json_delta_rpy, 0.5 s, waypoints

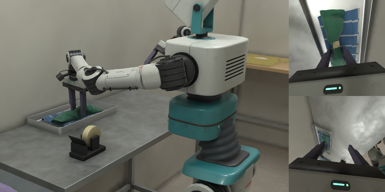R 423 -227 1004, 36 50 -79, -91 0 -42, 100. L 623 48 857, 7 -14 -99, 100 -1 7, 48. Base. Camera -570 1328 1446, 53 -80 -28, -83 -56 3

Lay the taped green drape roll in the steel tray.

{"right": {"position": {"x": -0.2, "y": 0.1, "z": 0.4}}, "left": {"position": {"x": -0.2, "y": 0.4, "z": 2.8}, "rotation": {"roll": 0.1, "pitch": 0.1, "yaw": 0.0}, "grip": 0.49}}
